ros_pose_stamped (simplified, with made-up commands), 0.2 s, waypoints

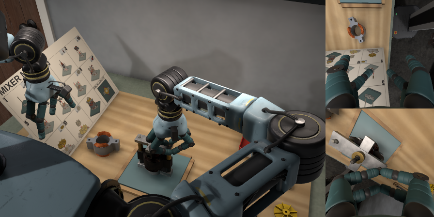R 438 -135 146, 0 0 -100, 54 -84 0, 1, tips 19 -8 108, 19 9 108, -19 7 108, -19 -6 107. L 392 194 211, 0 -1 -100, -100 6 0, 112, tips 19 64 132, 19 -71 129, -19 -24 131, -19 24 131. Base. Camera -116 -324 780, 72 27 -64, 34 -94 -1
right_pose: {position: {x: 0.4376, y: -0.1346, z: 0.1461}, orientation: {x: -0.960, y: -0.281, z: -0.001, w: 0.000}}
right_gripper: {position: 0.0008}
right_thumb: {thumb_x: 0.0185, thumb_y: -0.0082, thumb_z: 0.1084}
right_index: {index_x: 0.0186, index_y: 0.0087, index_z: 0.1084}
right_middle: {middle_x: -0.0186, middle_y: 0.0066, middle_z: 0.1076}
right_ring: {ring_x: -0.0186, ring_y: -0.0062, ring_z: 0.1075}
left_pose: {position: {x: 0.3919, y: 0.1939, z: 0.2112}, orientation: {x: 0.687, y: -0.727, z: 0.003, w: 0.004}}
left_gripper: {position: 0.1117}
left_thumb: {thumb_x: 0.0186, thumb_y: 0.0640, thumb_z: 0.1317}
left_index: {index_x: 0.0186, index_y: -0.0710, index_z: 0.1291}
left_middle: {middle_x: -0.0186, middle_y: -0.0242, middle_z: 0.1313}
left_ring: {ring_x: -0.0186, ring_y: 0.0241, ring_z: 0.1314}
base: {forward: 0.0000, left: 0.0000, turn_left: 0.000}

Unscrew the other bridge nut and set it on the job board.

right_pose: {position: {x: 0.4458, y: -0.1420, z: 0.1456}, orientation: {x: -0.831, y: -0.556, z: -0.001, w: 0.001}}
right_gripper: {position: 0.0000}
right_thumb: {thumb_x: 0.0185, thumb_y: -0.0060, thumb_z: 0.1072}
right_index: {index_x: 0.0186, index_y: 0.0032, index_z: 0.1054}
right_middle: {middle_x: -0.0186, middle_y: 0.0037, middle_z: 0.1060}
right_ring: {ring_x: -0.0186, ring_y: -0.0033, ring_z: 0.1058}
left_pose: {position: {x: 0.3920, y: 0.1938, z: 0.2112}, orientation: {x: 0.687, y: -0.727, z: 0.002, w: 0.004}}
left_thumb: {thumb_x: 0.0189, thumb_y: 0.0640, thumb_z: 0.1313}
left_index: {index_x: 0.0186, index_y: -0.0711, index_z: 0.1290}
left_middle: {middle_x: -0.0186, middle_y: -0.0242, middle_z: 0.1320}
left_ring: {ring_x: -0.0186, ring_y: 0.0240, ring_z: 0.1314}
base: {forward: -0.0001, left: -0.0002, turn_left: 0.000}
